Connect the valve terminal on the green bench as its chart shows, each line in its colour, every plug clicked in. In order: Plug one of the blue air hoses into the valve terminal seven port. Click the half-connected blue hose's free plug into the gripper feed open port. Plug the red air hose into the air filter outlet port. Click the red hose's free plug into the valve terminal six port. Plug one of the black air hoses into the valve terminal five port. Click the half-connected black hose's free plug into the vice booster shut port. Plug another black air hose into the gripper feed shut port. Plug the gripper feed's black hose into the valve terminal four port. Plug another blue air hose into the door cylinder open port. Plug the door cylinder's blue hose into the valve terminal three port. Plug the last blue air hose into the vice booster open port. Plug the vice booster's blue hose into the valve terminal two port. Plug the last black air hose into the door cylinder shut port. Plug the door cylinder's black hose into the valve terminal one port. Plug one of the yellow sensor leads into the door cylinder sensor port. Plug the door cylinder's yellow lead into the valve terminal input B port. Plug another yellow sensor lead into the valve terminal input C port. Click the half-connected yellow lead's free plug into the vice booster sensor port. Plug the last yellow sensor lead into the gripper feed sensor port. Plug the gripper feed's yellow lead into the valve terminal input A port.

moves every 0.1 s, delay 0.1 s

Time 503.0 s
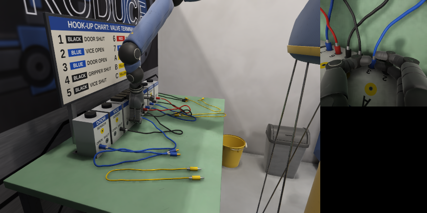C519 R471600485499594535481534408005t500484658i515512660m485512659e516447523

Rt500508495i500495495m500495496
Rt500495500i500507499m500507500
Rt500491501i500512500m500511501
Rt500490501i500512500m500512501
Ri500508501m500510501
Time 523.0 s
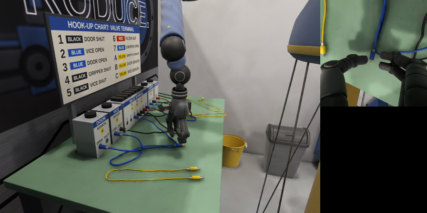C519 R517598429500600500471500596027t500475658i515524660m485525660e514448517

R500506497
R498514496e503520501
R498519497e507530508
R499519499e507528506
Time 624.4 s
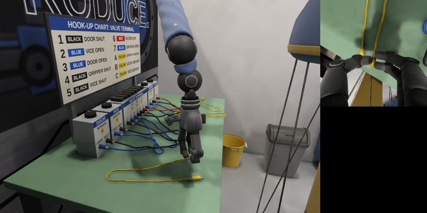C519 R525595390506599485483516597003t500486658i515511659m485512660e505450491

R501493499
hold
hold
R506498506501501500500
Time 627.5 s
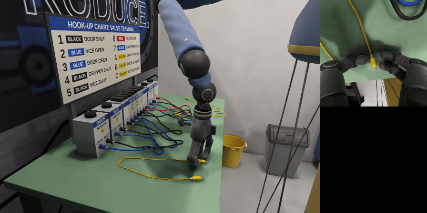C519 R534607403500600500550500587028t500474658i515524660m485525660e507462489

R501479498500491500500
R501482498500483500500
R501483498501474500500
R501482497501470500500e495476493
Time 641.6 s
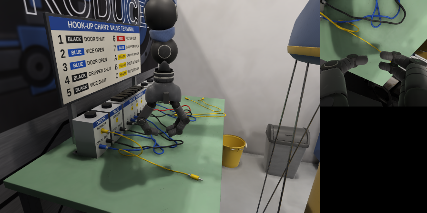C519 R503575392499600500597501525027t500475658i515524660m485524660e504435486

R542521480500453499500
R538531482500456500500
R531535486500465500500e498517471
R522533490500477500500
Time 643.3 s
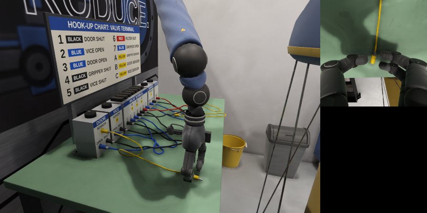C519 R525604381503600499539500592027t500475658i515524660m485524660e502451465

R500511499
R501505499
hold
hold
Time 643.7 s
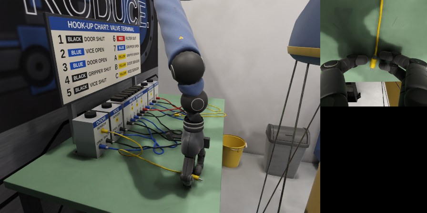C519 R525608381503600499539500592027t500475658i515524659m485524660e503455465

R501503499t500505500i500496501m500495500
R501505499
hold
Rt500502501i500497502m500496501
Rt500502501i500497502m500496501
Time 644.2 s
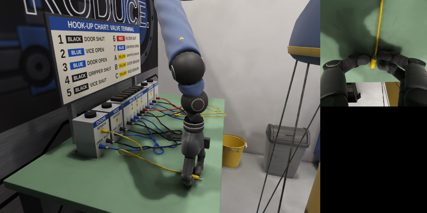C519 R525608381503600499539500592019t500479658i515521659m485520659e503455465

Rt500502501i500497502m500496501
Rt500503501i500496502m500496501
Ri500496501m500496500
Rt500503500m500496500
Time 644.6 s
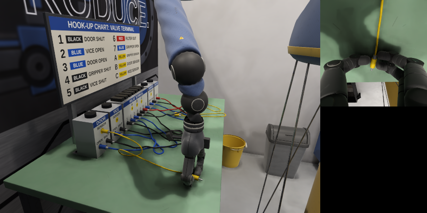C519 R525608381503600499539500592013t500481658i515518659m485516660e503455465

Rt500503500i500496501m500495500
Rt500498501m500501501
Rt500499500i500501501m500501500
Rt500508496i500495498m500494497
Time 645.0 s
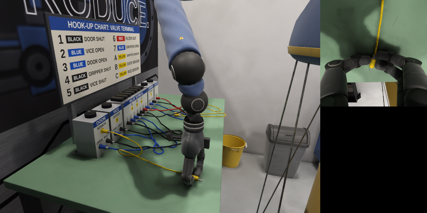C519 R525608381503600498539500592008t500483658i515514659m485513660e503455465

Rt500516492i500489495m500488494
Rt500521488i500484492m500483491
hold
R501499499
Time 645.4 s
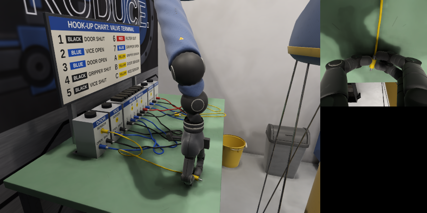C519 R525609381503600499539500592005t500486656i515513657m485512658e503456465

R501493499
R501481499t500519488i500484492m500483491
R501470499m500482491e498477503
R502468499t500518488i500485492m500483491
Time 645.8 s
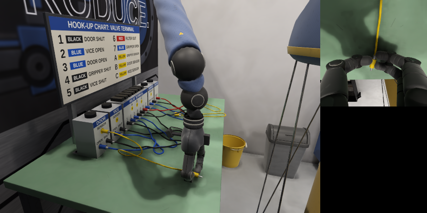C519 R525604381503600498539500592004t500486657i515513658m485512659e503453466

R501472499t500517490i500486493m500484492
R502484499t500518489i500485493m500483491
R500493499
hold
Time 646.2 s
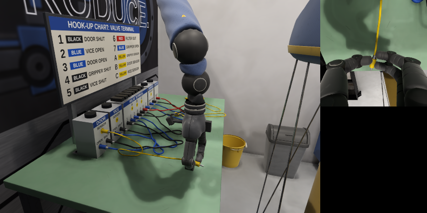C519 R525595381503600498539500592004t500486658i515513659m485512660e502445467

hold
hold
hold
R502499499
Ri500484491
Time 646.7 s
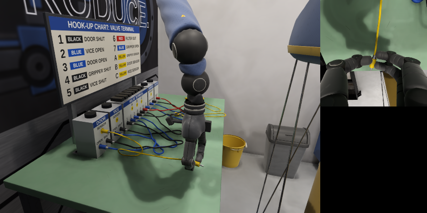C519 R525595381503600498539500592004t500486658i515513659m485512660e502445467

hold
hold
Rt500516490i500487493m500485492
Rt500515491m500486492
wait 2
R502491506500504500500
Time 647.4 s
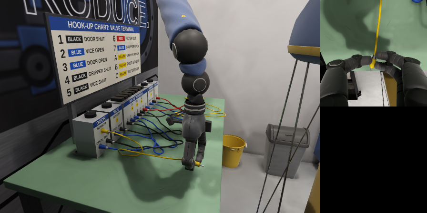C519 R525595381503600498539500592004t500485658i515513659m485512660e502445467

R502481514500509500500
R502469525500517501500
R502461532500524501500t500516490m500485492e503475543
R501457538501531500500t500518489i500485492m500483491
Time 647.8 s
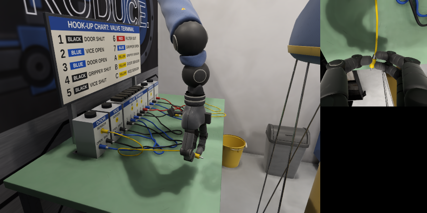C519 R526588387503600498551500586004t500485658i515513659m485512660e502441475

R500458540501536499500t500520487i500483491m500482489
R495464544501540500500t500521486i500483490m500481488e513481558
R490473550501543500500e517485561
R483488552501546499500e519493559
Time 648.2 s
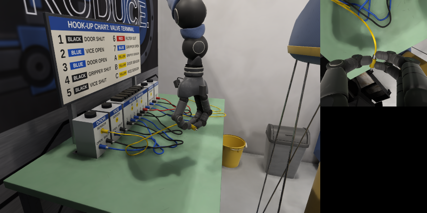C519 R525571404501600497586501551004t500486658i515513660m485512660e506430498

R477499552501547499500
R474504553501548499500
R475505553501548500500e525509553
R476505553502548500500
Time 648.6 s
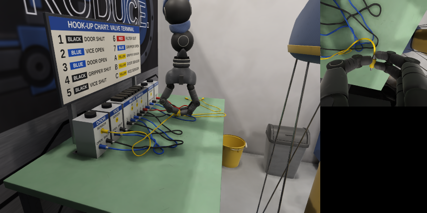C519 R518569424500600498600500493004t500486658i515513659m485512660e516430522

R476504553502548500500
R475504552501546500500
R475505553501545500500
R476505553501543500500
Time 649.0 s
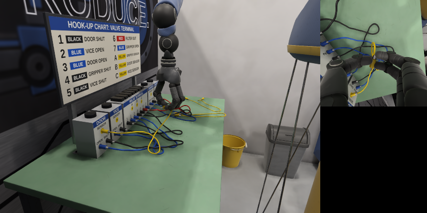C519 R507571447500600499572500430004t500486658i515513659m485512660e527433542

R475504553501540500500
R475504553500536500500e523499528
R476504552500532500500e521498524
R476507548501525500500e517503518
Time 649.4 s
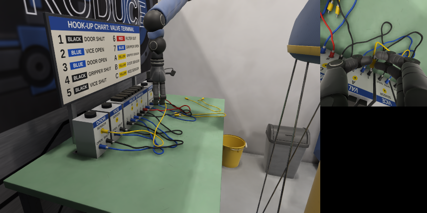C519 R495574473501600499511499401004t500486658i515513659m485512660e539436556

R478512542501518500500
R480520528
R484526514500502501500t500519488i500484491m500482490
R485521506t500521486i500482490m500481489
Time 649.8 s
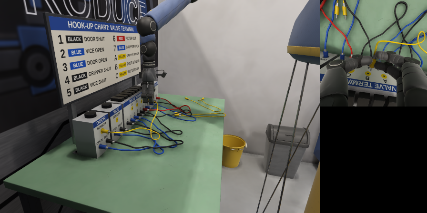C519 R486578489502600500484500401004t500486658i515513659m485512660e544438562

R486511503501500501500
R492502501
Rt500520487i500484491
Rt500517489i500486493m500484491
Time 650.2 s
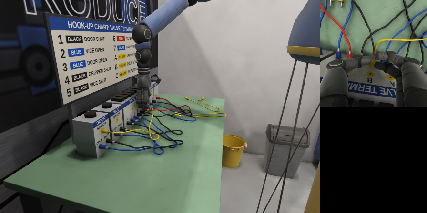C519 R479586493502600500484500401003t500486658i515512659m485512661e542442559

Rt500515491i500488494m500485492
hold
hold
hold
hold
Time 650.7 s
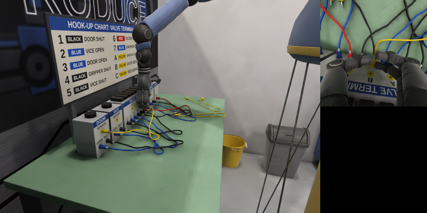C519 R479586493501600500484500401004t500485658i515512660m485512661e542442559

R501497499
Re498498498
hold
hold
R501499499
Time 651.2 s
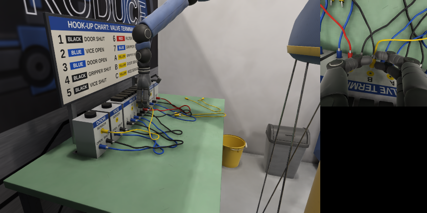C519 R479586493501600500484500401004t500485658i515512660m485512661e541441559

hold
R498496499500500499500
R496494500499500498500
R496496500
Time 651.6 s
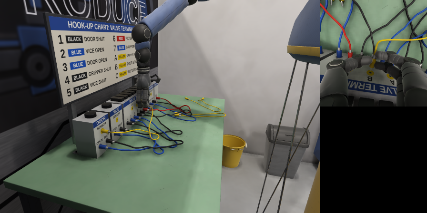C519 R478585493502600500484500401004t500485658i515512660m485512661e541441559

R498499500
R498500499
R498500499
R498500500
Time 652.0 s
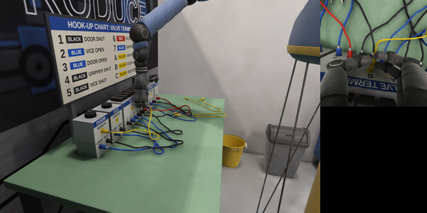C519 R477585493503600499484499401004t500485658i515512660m485512661e540441558

R498499500
R497498500
R496498500t500518488i500486492m500484490
R496498500t500520487i500484491m500482489
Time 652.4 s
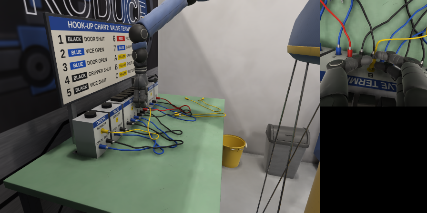C519 R476586493503600499484499401004t500486658i515512660m485512661e540441557

R498498500t500522485i500482490m500480488
hold
hold
R496498500
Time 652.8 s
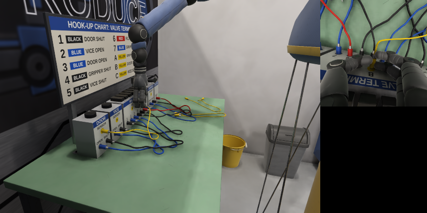C519 R475586494503600499484499401003t500486659i515512660m485511661e540441557

R493498501
R491497502
R489498502
R489498502
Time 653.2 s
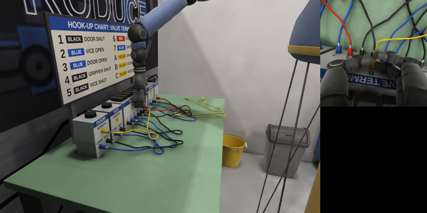C519 R474586494503600499484499401003t500486659i515512660m485512661e539442557

R490498502
hold
R491498501500500500500
R495498500
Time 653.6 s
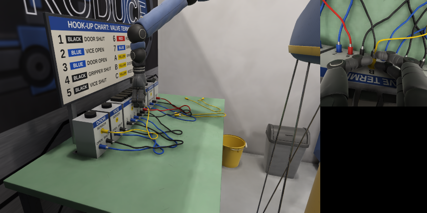C519 R474586494502600499483500401003t500486659i515512660m485512661e539442556

R498498499
R499498499
hold
hold
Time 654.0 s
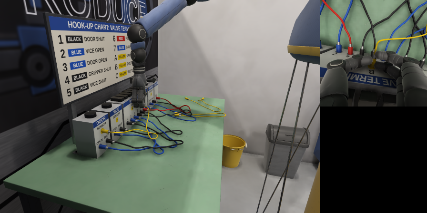C519 R474586494502600499483500401003t500486659i515512660m485512661e539442557

Rt500519487i500485491m500482489
Rt500507494i500495495m500494494
Rt500493500i500508499m500508498
Rt500489500i500512500m500512499
Rt500488501i500513501m500513500
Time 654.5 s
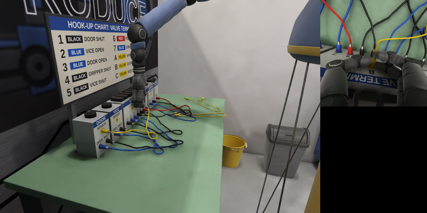C519 R474586494502600499483500401006t500485658i515513659m485513660e539442557

Rt500489501i500508501m500511501
Rt500492501i500503501m500508501
Rt500494501m500501501
Ri500499500m500498500
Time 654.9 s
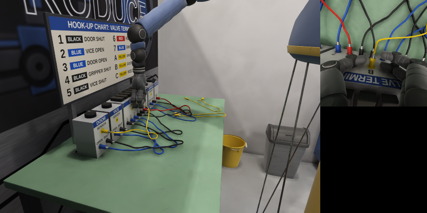C519 R473586494502600499482500402032t500472659i515525660m485528660e539442557

Rt500498500i500499500
Rt500500499m500498500
Rt500504498i500498499m500499499
R500491500t500508497i500496498m500496498
R502481499t500511496i500493497m500494497e500491501
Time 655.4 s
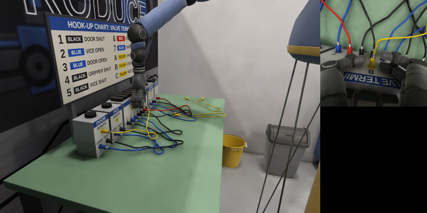C519 R473586494502600499482500402030t500471658i515524660m485525660e539442557

R511473499500498499500m500494498
R526469501t500496503i500503502m500502502
R543475506500497500500t500494504
R557488513500496500500t500494503e534493532
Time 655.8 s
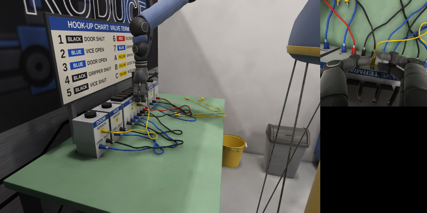C519 R478577494502600499484500401016t500481655i515519658m485520658e544437561

R565498517500495499500e538498534
R566500518500495499500e541502533
R567500518500494500500i500501500e545503534
R566499518500494500500e548502533
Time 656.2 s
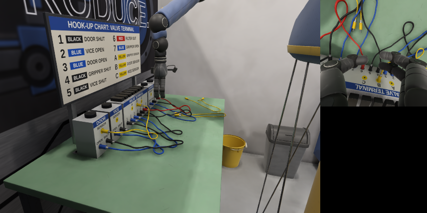C519 R504574501502600500490500400026t500475658i515523660m485524660e560435575

R567499518500494500500e552503531
R567499518500493500500
R567499518500493500500
R566500518501494499500
